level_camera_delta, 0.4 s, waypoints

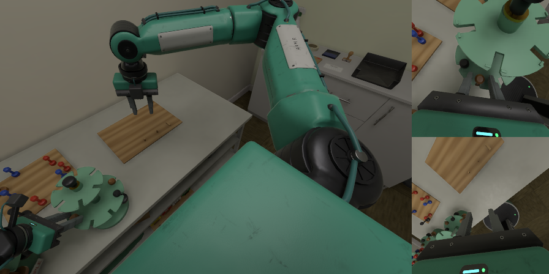R -205 370 415, -11 99 -1, 97 11 20, 39. L -406 552 130, 17 82 55, 95 0 -30, 37. Base. Camera 676, 0 78 63, 100 0 0

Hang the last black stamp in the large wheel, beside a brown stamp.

R500500500 L498488492 B500500500
